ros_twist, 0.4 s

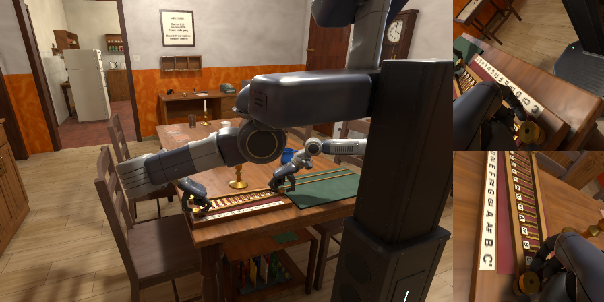R 419 -72 808, -1 -1 -100, 49 87 -1, 19, tips 16 23 107, 17 69 108, 7 45 63, -10 41 57, -22 41 52. L 399 306 810, 0 0 -100, 39 92 0, 19, tips 17 -23 107, 17 -69 108, 7 -44 63, -10 -41 57, -22 -41 52. Base. Camera -413 464 1375, 88 -30 -36, -33 -94 -1

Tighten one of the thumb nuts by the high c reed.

right_twist: {linear: {x: 0.000, y: 0.004, z: 0.001}, angular: {x: 0.00, y: -0.01, z: 1.74}}
right_gripper: {position: 0.019}
right_thumb: {thumb_x: 0.000, thumb_y: 0.000, thumb_z: -0.002}
right_index: {index_x: 0.000, index_y: 0.000, index_z: 0.000}
right_middle: {middle_x: 0.000, middle_y: -0.001, middle_z: 0.019}
right_ring: {ring_x: 0.000, ring_y: -0.003, ring_z: 0.010}
right_little: {little_x: 0.002, little_y: -0.006, little_z: 0.009}
left_twist: {linear: {x: 0.002, y: 0.006, z: 0.000}, angular: {x: 0.01, y: 0.00, z: 1.75}}
left_gripper: {position: 0.019}
left_thumb: {thumb_x: 0.001, thumb_y: -0.003, thumb_z: -0.003}
left_index: {index_x: 0.001, index_y: 0.001, index_z: -0.003}
left_middle: {middle_x: 0.000, middle_y: 0.001, middle_z: 0.018}
left_ring: {ring_x: 0.000, ring_y: 0.000, ring_z: 0.011}
left_little: {little_x: 0.001, little_y: 0.001, little_z: 0.011}
cmd_vel: {linear: {x: 0.000, y: 0.000}, angular: {z: 0.000}}
